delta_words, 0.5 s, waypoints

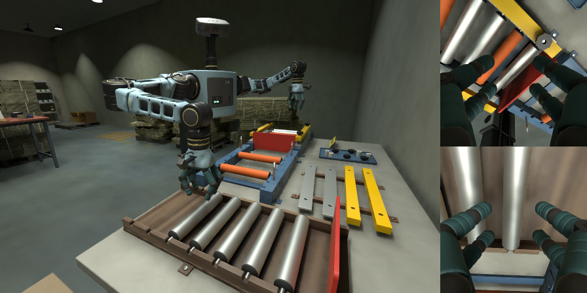R -62 287 520, 0 100 0, -90 0 43, 45, tips 19 -31 131, 19 31 131, -19 31 131, -19 -31 130. L 449 119 1205, 0 100 0, 16 0 -99, 40, tips 19 28 131, 19 -28 131, -19 -28 131, -19 27 131. Base. Camera 379, -1 28 96, 100 3 0

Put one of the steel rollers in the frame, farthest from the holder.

R left 9 down 22 near 14 cw 5 open 1t500500500i500500500m500500500r500500500 L right 0t500500501i500500500m500500500r500500500 B500500500
